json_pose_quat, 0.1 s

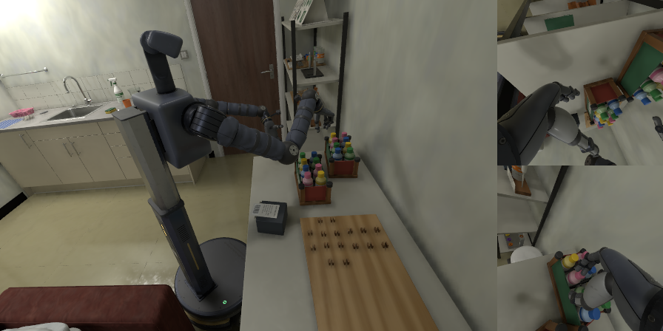R 681 -278 1023, 0 0 -100, 99 -15 0, 39, tips 15 20 124, 24 74 126, 7 74 125, -10 40 66, -22 39 60. L 575 -93 972, -28 -96 7, 9 5 99, 96, tips 15 12 123, 21 -106 124, 4 -106 125, -13 -107 122, -28 -104 102. Base. Camera -310 -907 1572, 51 67 -54, 73 -67 -13
{"right": {"position": [0.681, -0.278, 1.023], "rotation": [0.001, 0.757, 0.653, 0.001], "gripper": 0.039, "thumb": [0.015, 0.020, 0.124], "index": [0.024, 0.074, 0.126], "middle": [0.007, 0.074, 0.125], "ring": [-0.010, 0.040, 0.066], "little": [-0.022, 0.039, 0.060]}, "left": {"position": [0.575, -0.093, 0.972], "rotation": [0.720, 0.678, -0.072, -0.130], "gripper": 0.096, "thumb": [0.015, 0.012, 0.123], "index": [0.021, -0.106, 0.124], "middle": [0.004, -0.106, 0.125], "ring": [-0.013, -0.107, 0.122], "little": [-0.028, -0.104, 0.102]}, "base": [0.000, 0.000, 0.000]}

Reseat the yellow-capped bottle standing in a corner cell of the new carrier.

{"done": true}
